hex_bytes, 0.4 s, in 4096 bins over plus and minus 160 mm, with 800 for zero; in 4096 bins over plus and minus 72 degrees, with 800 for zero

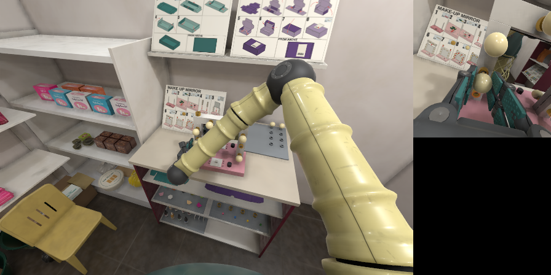R -58 547 619, 23 18 96, 97 0 -24, 32. Base. Camera 676, 0 63 78, 100 0 0

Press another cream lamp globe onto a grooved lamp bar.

81F7FB81B800800800FFF800800800
